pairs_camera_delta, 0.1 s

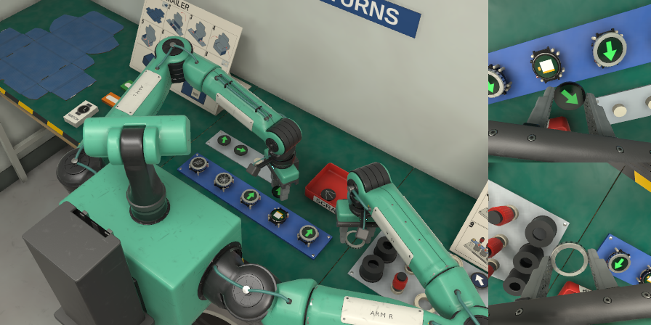R 269 181 1299, 1 67 74, -100 0 2, 49. L 97 74 1469, 1 66 75, -42 -68 60, 42. Base. Camera 1226, -2 -67 -74

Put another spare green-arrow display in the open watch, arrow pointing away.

R: position x=+0 y=+0 z=+0 grip=-10 | L: position x=+13 y=+30 z=-26 rotation rx=+0.0 ry=+15.2 rz=+16.6 grip=-4 | base forward=+0 left=+0 turn_left=+0.0
